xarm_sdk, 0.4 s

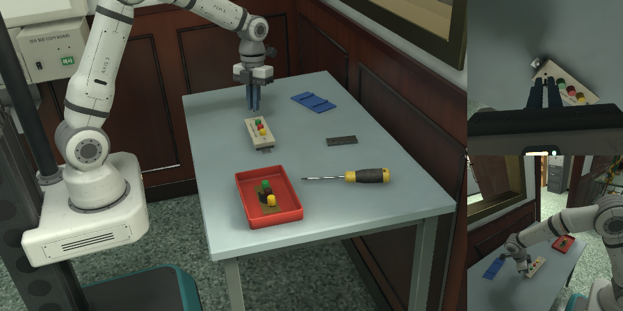R 535 127 825, -11 -10 -99, 64 -77 0, 8. Base. Camera 240 -1089 1414, 15 84 -51, 96 -24 -12
arm.set_servo_cartesian([535.3, 127.1, 825.1, 180.0, 8.6, 39.9])
arm.set_gripper_position(59)
base.move(0.0, 0.0, 0.0)

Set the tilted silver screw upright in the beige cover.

arm.set_servo_cartesian([537.9, 130.6, 811.7, 180.0, 23.2, 39.9])
arm.set_gripper_position(0)
